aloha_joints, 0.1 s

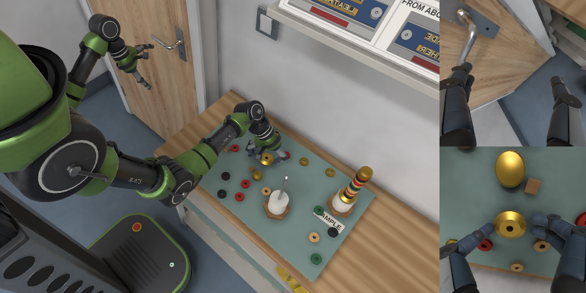R joints -3 19 69 -41 -77 -100, 603 -264 826, 1 -3 -100, -34 94 -3, 56, tips 0 -38 137, 12 35 134, -12 35 135. L joints 9 0 121 18 -116 28, 530 258 997, 64 10 -76, -61 -53 -59, 126, tips 0 75 145, 12 -74 147, -12 -74 147. Torso joints 702. Base. Camera 80 -552 1775, 39 39 -83, 68 -73 -2
[0.151, -0.005, 2.106, 0.312, -2.017, 0.491, 1.00, 0.000, 0.075, 0.145, 0.012, -0.074, 0.147, -0.012, -0.074, 0.147, -0.061, 0.325, 1.201, -0.718, -1.350, -1.754, 0.45, 0.000, -0.038, 0.137, 0.012, 0.035, 0.134, -0.012, 0.035, 0.135, 0.702, 0.000, 0.000, 0.000]

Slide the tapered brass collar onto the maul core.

[0.151, -0.005, 2.106, 0.312, -2.017, 0.491, 1.00, 0.000, 0.075, 0.145, 0.012, -0.074, 0.147, -0.012, -0.074, 0.147, -0.042, 0.334, 1.176, -0.674, -1.330, -1.765, 0.43, 0.000, -0.036, 0.134, 0.012, 0.035, 0.134, -0.012, 0.035, 0.135, 0.702, 0.000, 0.000, 0.000]
